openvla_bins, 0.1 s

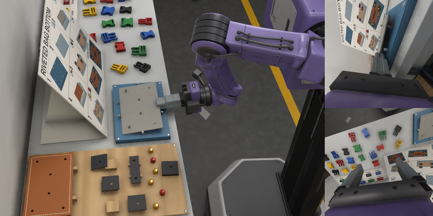R -147 -401 1446, -1 71 71, 4 71 -70, 94. L -6 -14 1373, -98 18 -1, 12 69 71, 2. Base. Camera 1848, 1 -70 -71

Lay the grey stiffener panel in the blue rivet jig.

128 128 128 128 128 128 255 128 128 128 128 128 128 46 128 128 128
